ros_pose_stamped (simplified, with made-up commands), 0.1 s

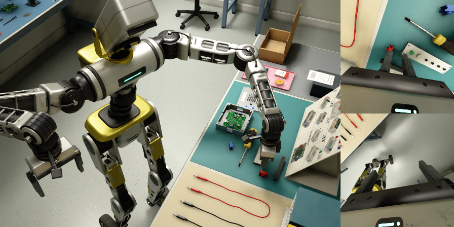R 310 -394 1199, 0 0 -100, 0 -100 0, 110. L 533 272 916, 0 0 -100, -61 79 0, 26. Base. Camera 936 -515 2005, -54 45 -71, 65 76 -2
right_pose: {position: {x: 0.3099, y: -0.3941, z: 1.1987}, orientation: {x: 1.000, y: 0.001, z: 0.000, w: 0.000}}
right_gripper: {position: 0.1100}
left_pose: {position: {x: 0.5329, y: 0.2717, z: 0.9157}, orientation: {x: -0.324, y: 0.946, z: 0.002, w: 0.001}}
left_gripper: {position: 0.0263}
base: {forward: 0.0000, left: 0.0000, turn_left: 0.000}

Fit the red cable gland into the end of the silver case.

right_pose: {position: {x: 0.3098, y: -0.3941, z: 1.1989}, orientation: {x: 1.000, y: 0.001, z: 0.000, w: 0.000}}
left_pose: {position: {x: 0.5533, y: 0.2621, z: 0.9086}, orientation: {x: -0.265, y: 0.964, z: 0.000, w: 0.005}}
